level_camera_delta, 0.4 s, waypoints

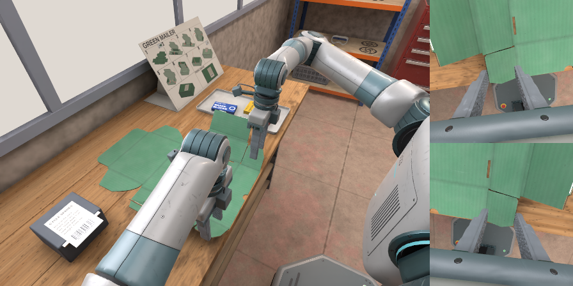R 134 551 587, -3 100 -5, 47 5 88, 48. L -10 552 321, 3 100 5, 47 -6 88, 48. Base. Camera 606, 0 66 75, 100 0 0

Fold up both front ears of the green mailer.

R508534516485500508498 L491533484514500492498 B500500500
